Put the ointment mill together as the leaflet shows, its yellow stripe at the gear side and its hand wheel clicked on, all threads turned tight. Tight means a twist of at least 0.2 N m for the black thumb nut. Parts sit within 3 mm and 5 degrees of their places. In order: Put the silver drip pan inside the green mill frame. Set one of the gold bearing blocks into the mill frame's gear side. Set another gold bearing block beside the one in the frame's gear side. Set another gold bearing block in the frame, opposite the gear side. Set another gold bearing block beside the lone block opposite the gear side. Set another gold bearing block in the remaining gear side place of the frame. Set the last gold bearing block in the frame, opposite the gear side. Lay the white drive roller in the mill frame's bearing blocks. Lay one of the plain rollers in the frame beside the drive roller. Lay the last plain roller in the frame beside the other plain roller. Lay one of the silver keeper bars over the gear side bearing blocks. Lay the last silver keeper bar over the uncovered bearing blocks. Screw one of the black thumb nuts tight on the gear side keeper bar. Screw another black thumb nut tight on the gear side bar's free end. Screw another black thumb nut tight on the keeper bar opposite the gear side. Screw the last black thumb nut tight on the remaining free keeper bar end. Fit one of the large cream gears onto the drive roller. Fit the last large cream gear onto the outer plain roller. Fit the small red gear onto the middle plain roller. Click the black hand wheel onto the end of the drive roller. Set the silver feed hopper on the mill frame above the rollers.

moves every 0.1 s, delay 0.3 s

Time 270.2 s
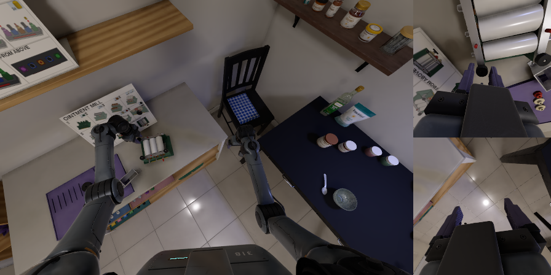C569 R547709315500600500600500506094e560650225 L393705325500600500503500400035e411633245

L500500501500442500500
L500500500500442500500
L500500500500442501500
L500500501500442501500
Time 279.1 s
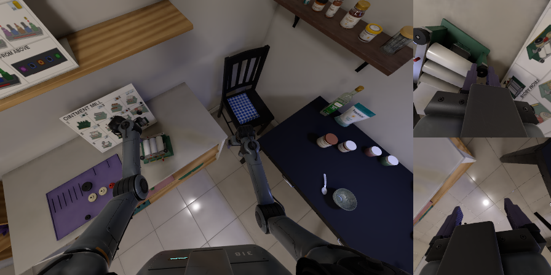C569 R547709314500600500600500506094e560650225 L393706325500600501443500582024e430636249

L500500500500559500500
L500500499500560500500
L500500499500560500500
L500500499500559500500
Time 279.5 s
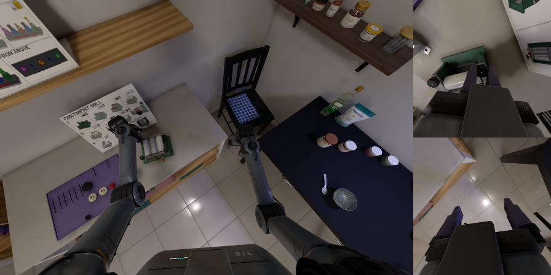C569 R547709314500600500600500506094e560650225 L393706325501600500527500596024e427639243

L500500499500559500500
L499500499500559500500
L499500499500559500500
L499500499500559500500
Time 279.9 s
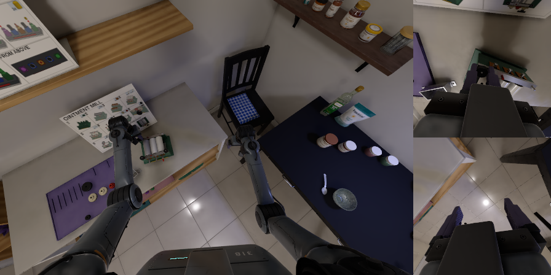C569 R547709315500600500600500506094e560650225 L393706325501600500592500539024e424640241

L499500499500559500500
L499500499500559500500
L498500499500560500500
L498500499500560500500
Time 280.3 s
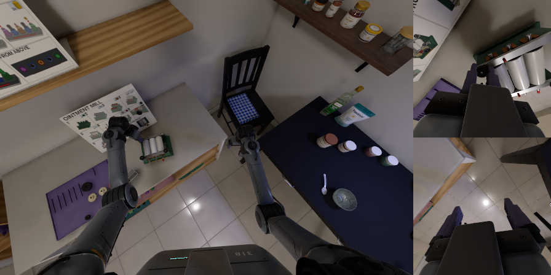C569 R547709315500600500600500506094e560650225 L393706325500600499589500453024e420639241

L498500499500559500500
L498500500500559500500
L498500500500559500500
L498500500500559500500
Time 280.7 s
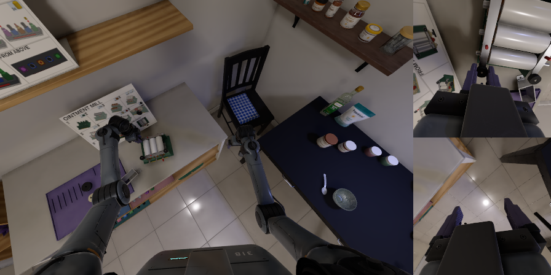C569 R547709315500600500600500506094e560650225 L393706325500600499519499402024e414635244

L498500500501559500500
L498501500501555500510
L498501500500535500500
hold
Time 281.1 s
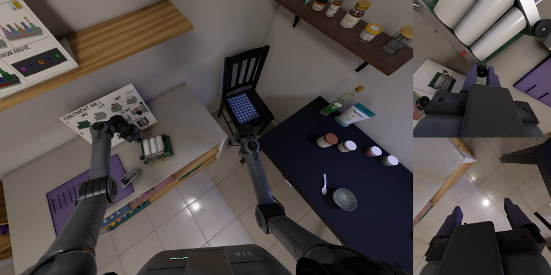C569 R547709315500600500600500506094e560650225 L393706325500600500436499423024e405628248

hold
hold
hold
hold
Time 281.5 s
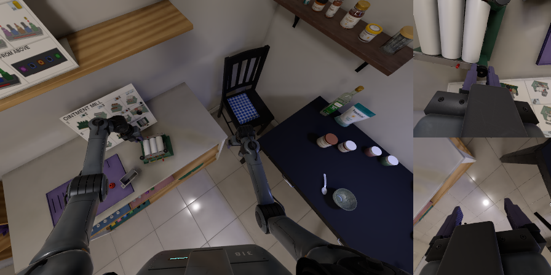C569 R547709315500600500600500506094e560650225 L393706325500600500406500466024e401624250

L500500500
hold
hold
hold
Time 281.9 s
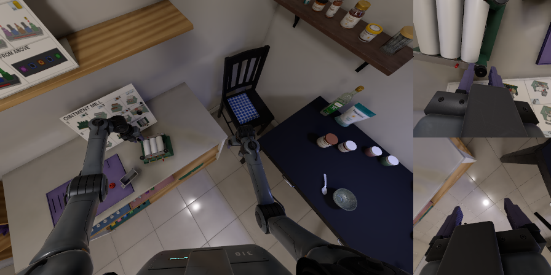C569 R547709315500600500600500506094e560650225 L393706325500600500406500466034e401624250

L500500500500476500500
L500500500500451500500e512513493
L501500500500442500500
L501501499500442500500
L499500500500442501500
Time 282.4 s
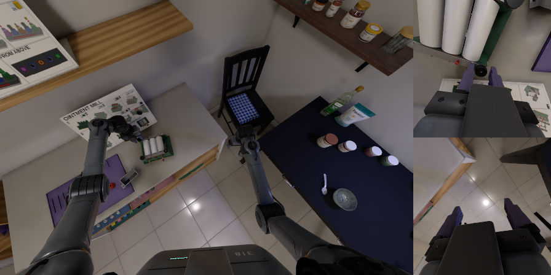C569 R547709315500600500600500506094e560650225 L392706325500600500417500444034e402625249

L499500500500442501500
L501500500500442500500e521515491
L501500500500442500500
L500501500500442500500
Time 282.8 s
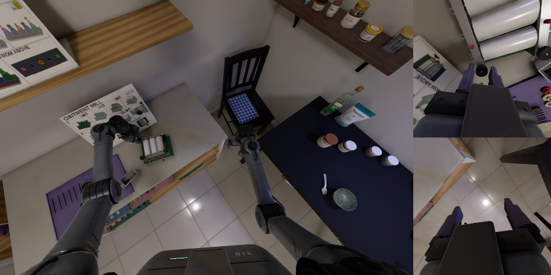C569 R547709315500600500600500506094e560650225 L392706325500600500492500400034e409631246

L500500500500442501500
L500500500500442501500
L500500500500442500500
L500500501500442500500
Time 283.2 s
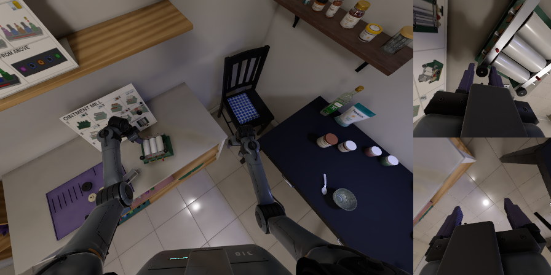C569 R547709315500600500600500506094e560650225 L393706325501600500573499431034e417637243

L500500501500442500500
L500500500500442501500
L500500500499442501500
L500500500500442500500
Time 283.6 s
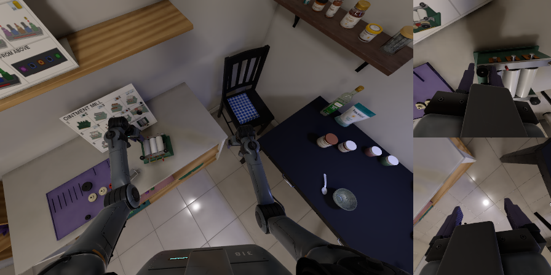C569 R547709315500600500600500506094e560650225 L393706325501600500599499513034e422640241

L500500501500442500500
L500500500500442500500
L500500500500442501500
L500500500500442501500
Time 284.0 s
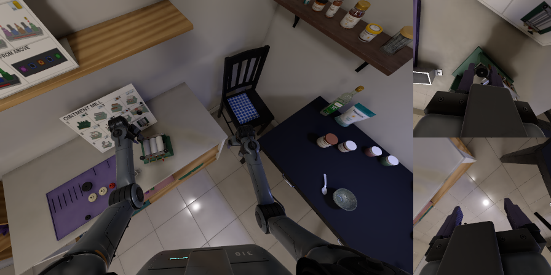C569 R547709315500600500600500506094e560650225 L393706325501600500552499585034e426640241

L500500500500442500500
L499499500500442500500
L500500500499446500492
L500500500499467500500
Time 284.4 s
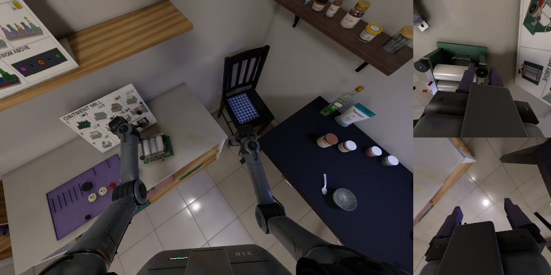C569 R547709315500600500600500506094e560650225 L393706325500600501466499594034e429638245

L500500500500489500500
hold
hold
L500500501500501500492
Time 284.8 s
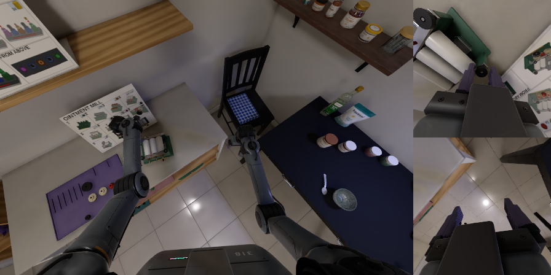C569 R547709315500600500600500506094e560650225 L393706325500600501417500556034e432634252

hold
hold
L500500501500504500500
L500500501500524500492
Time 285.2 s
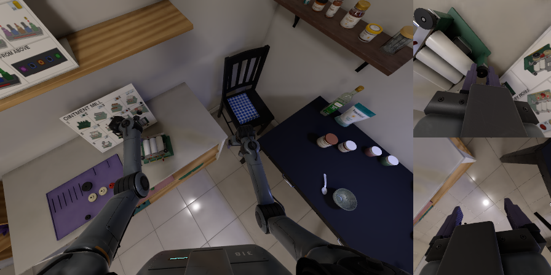C569 R547709314500600500600500506094e560650225 L393706325500600501417500556025e432634252

L500500501500547500500
L500500500500557500500
L500500500500558500500
L500500500500559500500
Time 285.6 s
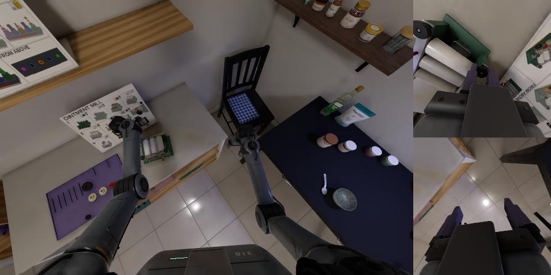C569 R547709314500600500600500506094e560650225 L393706325500600501434500575025e431635250

L500500500500559500500
L500500500500559500500
L500500499500559500500
L500500499500559500500
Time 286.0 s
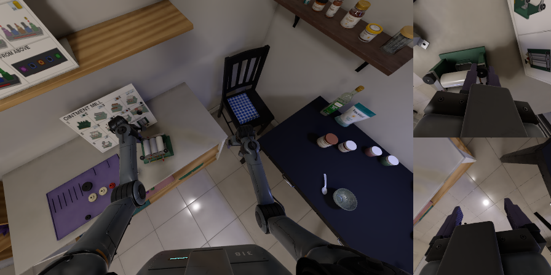C569 R547709315500600500600500506094e560650225 L393706325501600500517500599025e428639244

L500500499500559500500
L500500499500559500500
L500500499500559500500
L500500499500558500500
